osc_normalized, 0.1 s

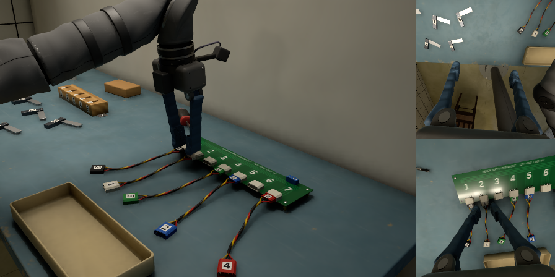R 662 -277 52, 9 -3 -100, -27 -96 1, 25. L 490 46 253, 0 0 -100, -38 -92 0, 124. Camera 121 -682 359, 77 50 -40, 55 -84 0

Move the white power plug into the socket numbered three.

[0.000, 0.000, 0.000, 0.000, 0.000, 0.000, 0.59, 0.000, 0.000, 0.000, 0.000, 0.000, 0.000, -1.00]
